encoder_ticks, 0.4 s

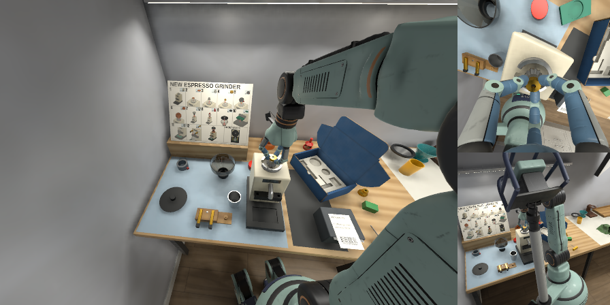R joints 13 -5 111 3 63 106, 357 -75 1054, 1 0 -100, -49 -87 -1, 19, tips 0 -18 147, 15 8 146, -13 10 146. Torso joints 214. Base. Camera 52 186 1463, 66 -20 -72, -29 -96 0
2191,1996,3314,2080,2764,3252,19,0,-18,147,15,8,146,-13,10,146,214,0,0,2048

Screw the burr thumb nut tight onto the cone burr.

2190,1996,3314,2079,2765,3257,28,0,-23,147,20,11,146,-18,13,146,214,0,0,2048
